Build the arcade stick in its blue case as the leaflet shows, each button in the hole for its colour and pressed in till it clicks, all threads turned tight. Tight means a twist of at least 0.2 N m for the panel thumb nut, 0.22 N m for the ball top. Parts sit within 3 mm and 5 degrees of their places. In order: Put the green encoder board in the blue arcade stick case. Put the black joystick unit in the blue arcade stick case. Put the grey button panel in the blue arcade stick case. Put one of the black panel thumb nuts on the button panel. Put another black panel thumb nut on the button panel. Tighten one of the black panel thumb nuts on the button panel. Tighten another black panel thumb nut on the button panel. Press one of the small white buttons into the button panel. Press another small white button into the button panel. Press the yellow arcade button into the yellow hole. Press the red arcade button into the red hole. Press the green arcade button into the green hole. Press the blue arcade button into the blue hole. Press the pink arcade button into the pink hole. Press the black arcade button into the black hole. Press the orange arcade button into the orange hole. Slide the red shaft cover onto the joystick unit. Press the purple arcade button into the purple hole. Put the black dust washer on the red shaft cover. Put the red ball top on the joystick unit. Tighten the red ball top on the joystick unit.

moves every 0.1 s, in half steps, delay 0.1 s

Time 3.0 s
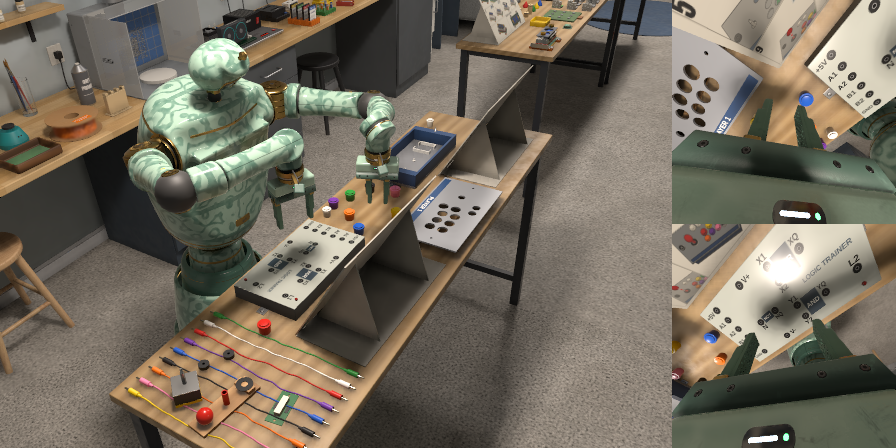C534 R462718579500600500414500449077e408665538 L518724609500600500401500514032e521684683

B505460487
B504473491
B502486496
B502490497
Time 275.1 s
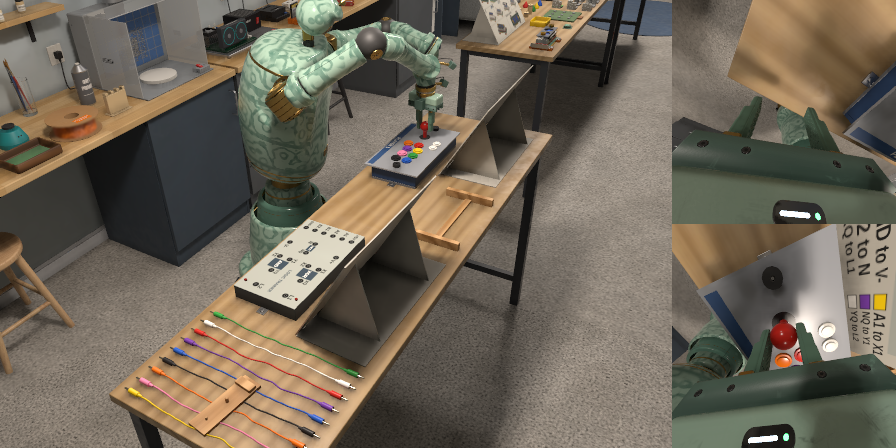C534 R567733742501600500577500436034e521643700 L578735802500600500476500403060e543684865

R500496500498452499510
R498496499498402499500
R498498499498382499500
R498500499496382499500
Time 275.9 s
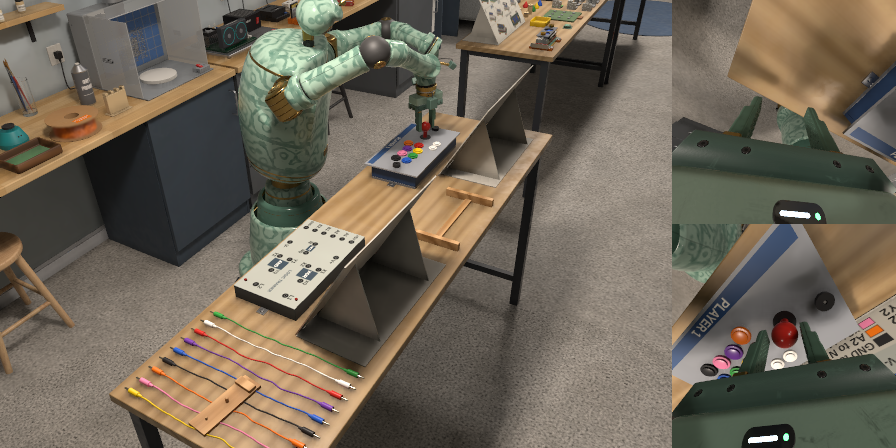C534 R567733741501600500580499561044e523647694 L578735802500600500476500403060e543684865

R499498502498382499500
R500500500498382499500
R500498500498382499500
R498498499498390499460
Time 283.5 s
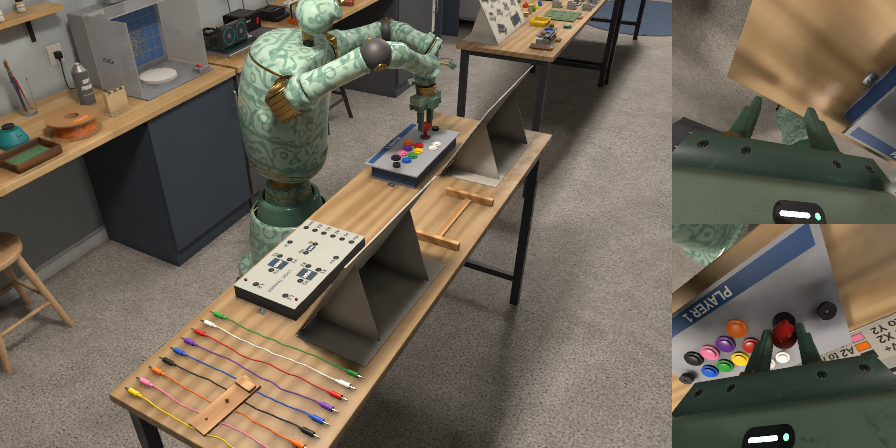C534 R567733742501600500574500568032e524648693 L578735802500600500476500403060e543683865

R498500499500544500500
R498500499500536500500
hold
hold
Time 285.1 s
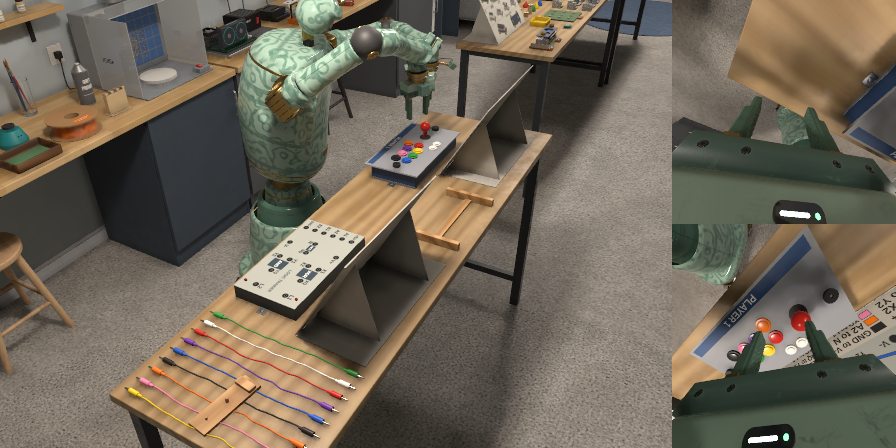C534 R558719740501600500586499550056e517638689 L578735802500600500476500403060e543683865

R437484486
R458490492
R480496496
hold
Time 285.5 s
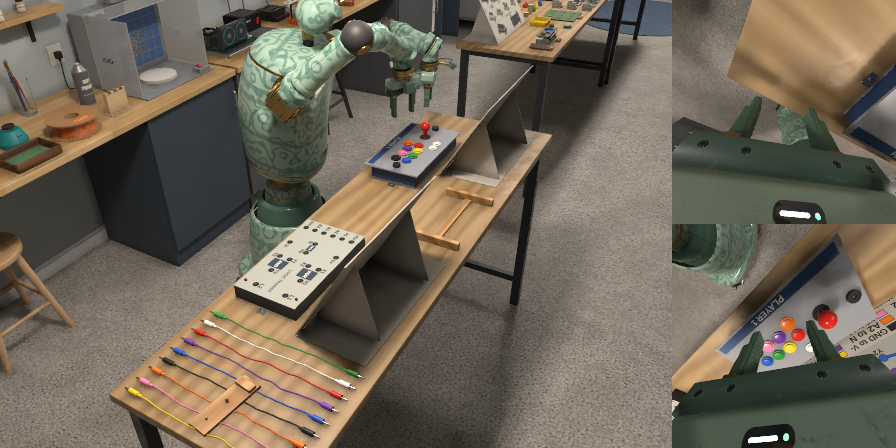C534 R547716737501600501586499550060e511632683 L578735802500600500476500403060e543683865

hold
hold
hold
hold
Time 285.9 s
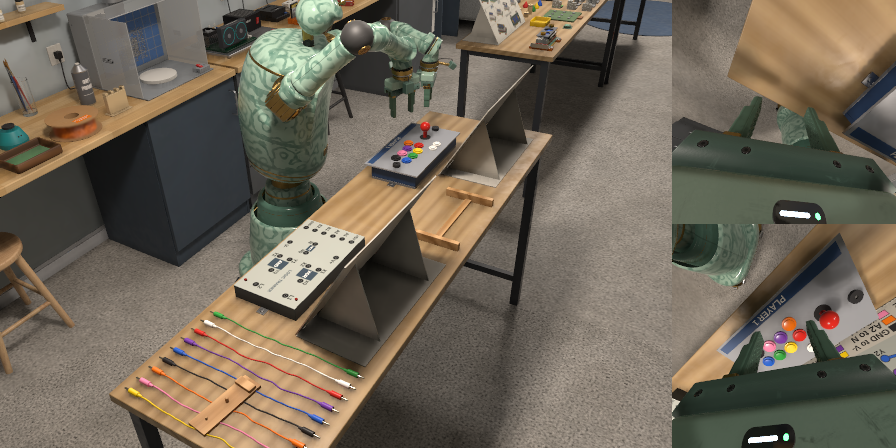C534 R547716737500600501586499550060e510632682 L578735802500600500476500403060e543683865

hold
hold
hold
hold
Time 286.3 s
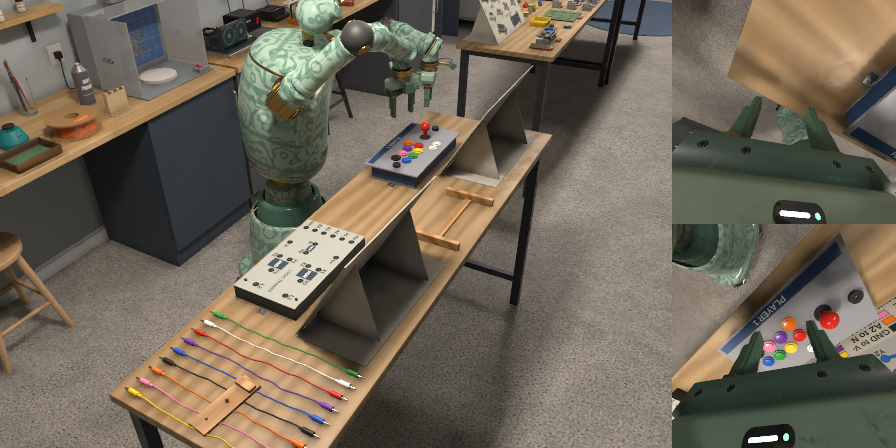C534 R547716737500600500586500550060e510632682 L578735802500600500476500403060e543683865

done
